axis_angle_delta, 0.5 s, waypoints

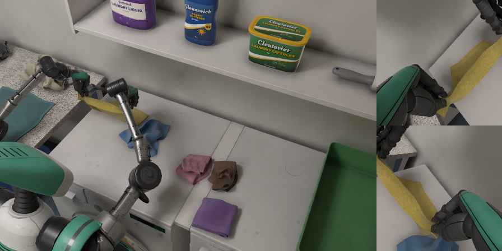R 686 3 984, 0 0 -100, 93 36 0, 0, tips 15 37 125, 21 52 126, 3 50 126, -13 47 122, -28 49 109. L 679 199 985, 1 0 -100, -96 27 -1, 0, tips 14 -38 125, 22 -52 126, 1 -50 126, -13 -47 121, -27 -49 109. Base. Camera -224 -719 2066, 62 30 -72, 44 -90 0

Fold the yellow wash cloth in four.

right position: -5.1 -0.2 3.6; rotation: -0.06 -0.10 -0.99 1.2; thumb: 0.6 4.3 -2.4; index: -0.3 -2.5 -1.2; middle: 0.1 -1.1 -0.6; ring: 0.0 0.1 0.0; little: 0.0 0.0 0.0
left position: -4.7 0.0 3.5; rotation: -0.03 0.09 -1.00 0.9; thumb: 0.6 -4.2 -2.2; index: -0.4 2.6 -1.3; middle: 0.4 1.3 -0.7; ring: 0.0 0.0 0.0; little: 0.0 0.0 0.0
base: 0.0 0.0 0.0
